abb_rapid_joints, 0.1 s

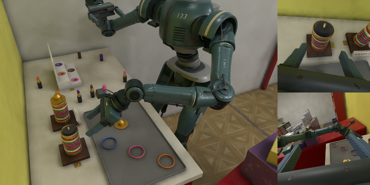R joints 43 47 -15 122 -62 56 -23, 397 -97 382, 15 99 -7, 99 -15 -8, 110. L joints 61 40 -58 83 -119 50 8, 668 182 129, 67 -38 -64, -48 -88 2, 75. Torso joints 417. Base. Camera 890 762 703, -49 -65 -59, -80 60 0
T_ROB_R: MoveAbsJ [43.1,47.4,-15.3,121.8,-62.1,56.4,-22.9], vmax, fine, tool0;
T_ROB_R: g_MoveTo 110.0;
T_ROB_L: MoveAbsJ [61.4,39.6,-57.6,82.5,-118.9,49.7,8.1], vmax, fine, tool0;
T_ROB_L: g_MoveTo 75.2;
Set_torso [417.3];
Set_base [0.0,0.0,0.0];

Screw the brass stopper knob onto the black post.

T_ROB_R: MoveAbsJ [43.2,47.4,-15.3,121.9,-62.1,56.4,-22.8], vmax, fine, tool0;
T_ROB_L: MoveAbsJ [62.5,39.8,-59.1,86.9,-121.8,59.6,18.8], vmax, fine, tool0;
T_ROB_L: g_MoveTo 50.9;
